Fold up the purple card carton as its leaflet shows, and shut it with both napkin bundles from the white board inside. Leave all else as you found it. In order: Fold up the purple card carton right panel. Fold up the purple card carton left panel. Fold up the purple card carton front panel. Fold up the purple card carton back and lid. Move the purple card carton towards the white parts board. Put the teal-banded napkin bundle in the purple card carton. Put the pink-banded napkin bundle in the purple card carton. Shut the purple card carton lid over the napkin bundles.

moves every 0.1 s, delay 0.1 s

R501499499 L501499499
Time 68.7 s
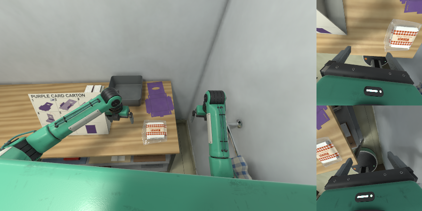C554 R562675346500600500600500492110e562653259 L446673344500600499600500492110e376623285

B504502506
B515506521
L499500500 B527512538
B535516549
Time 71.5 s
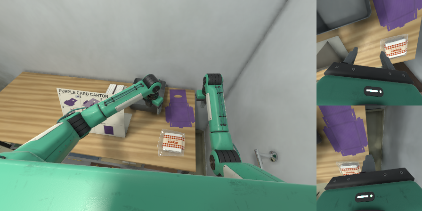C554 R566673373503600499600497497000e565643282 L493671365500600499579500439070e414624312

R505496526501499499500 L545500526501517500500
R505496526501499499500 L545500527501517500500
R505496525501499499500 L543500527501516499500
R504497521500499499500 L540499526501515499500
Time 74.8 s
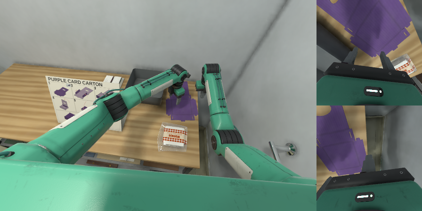C554 R569673390505600500600495500000e566631298 L524673385500600500549500413070e453608325

R499519499e500519503 L500519499e503520500
R500520499e500519503 L500520499e503520500
R500519499e500519503 L499519498e503520500
R499516498e500518503 L499515498e502519501
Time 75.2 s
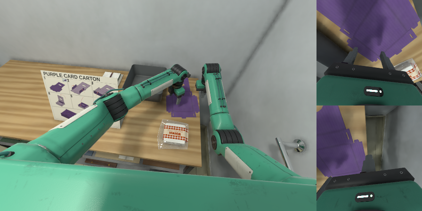C554 R569672391505600500600495500000e566631298 L524673385500600500549500413070e453608325

R499509498e500513503 L499509499e501513501
hold
hold
hold
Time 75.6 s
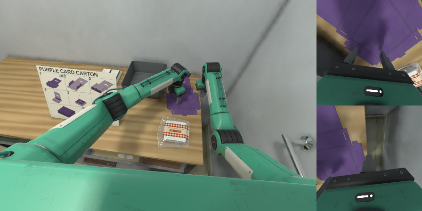C554 R569671390505600500600495500000e566631298 L524671385500600500549500413070e453608325

hold
hold
R498508506500501500500 L498507508
R497515511 L496514515
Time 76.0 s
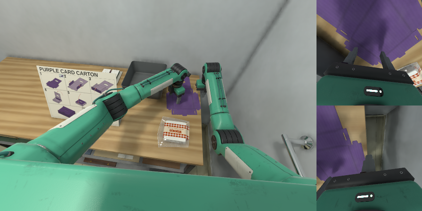C554 R569671390505600500600495500000e566631298 L524672385500600500549500413070e453608325

R498517508 L497516511
R499513502 L498513503501500500500
R499506498 L499506499
hold
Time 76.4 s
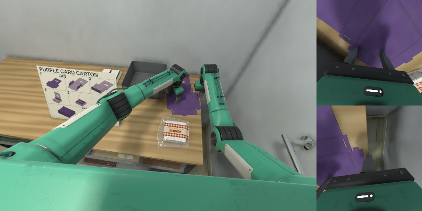C554 R569676394505600500600495499000e566629301 L523677390500600500549500413070e458607325

hold
R497504497 L498505499
R495502497 L498504499
R493502497
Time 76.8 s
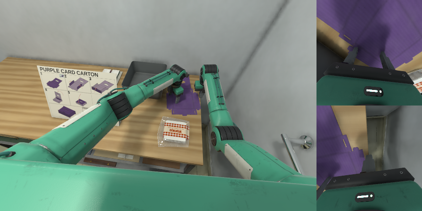C554 R569676394505600500600495499000e565629301 L523677390500600500549500413069e458607325

R492502497
R492501497
R494499498
R494496498
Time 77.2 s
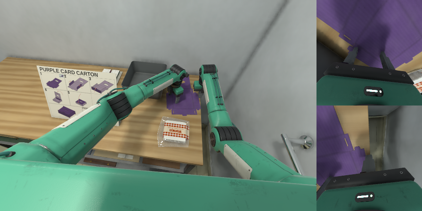C554 R567676394506600500600494499000e565629301 L523677390500600500549500413070e458607325

R493492498
R492490498
R491489499500500501500
R491490499
